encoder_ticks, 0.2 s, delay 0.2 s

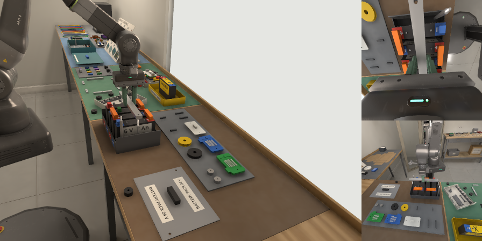R joints 20 32 97 0 51 -95, 445 -214 1004, 0 -1 -100, -97 26 0, 23. Torso joints 519. Base. Camera -27 -1010 1433, 60 64 -48, 75 -66 8
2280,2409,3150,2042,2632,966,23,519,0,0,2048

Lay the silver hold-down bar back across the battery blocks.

2260,2413,3154,2047,2623,984,0,519,0,0,2048
